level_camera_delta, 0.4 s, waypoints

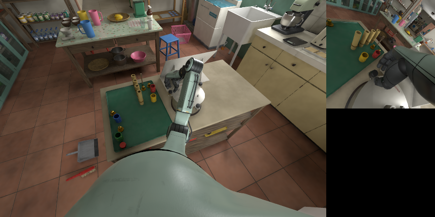R 58 598 606, 0 100 0, -64 0 77, 34, tips 19 29 148, 30 82 150, 8 83 150, -13 48 79. Base. Head -9 54. Camera 1544, 0 81 59, 100 0 0

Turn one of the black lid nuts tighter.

R510523514500500500499t500500500i500500500m500500500r500500500 B500500500 E500500
